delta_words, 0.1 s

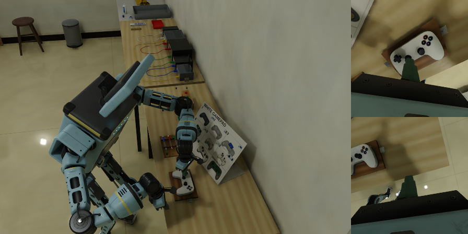R -18 1241 810, 35 93 4, 13 0 -99, 0. L 77 1289 1053, 1 100 -2, -56 -1 -83, 0. Base. Camera 1364, 1 64 77, 100 -2 0

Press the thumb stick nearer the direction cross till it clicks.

R right 0 L left 1 down 5 away 4 tipaway 0 B500500500
